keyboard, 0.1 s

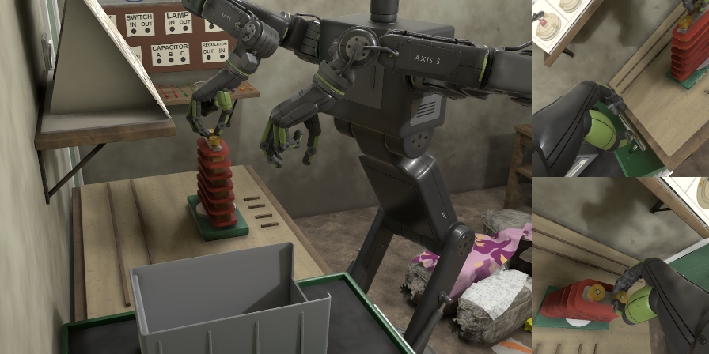R -121 411 1209, -1 100 -1, -100 -1 1, 11, tips 15 37 122, 23 57 123, 6 69 125, -11 43 56, -22 42 51. L 43 378 959, 0 100 1, 100 0 4, 35, tips 15 -22 125, 24 -72 125, 6 -72 125, -10 -40 66, -21 -39 60. Base. Camera 630, 0 40 92, 100 1 0

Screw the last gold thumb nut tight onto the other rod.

R> e8 x11 index 0 -1 0 middle 0 -2 -1 L> x1
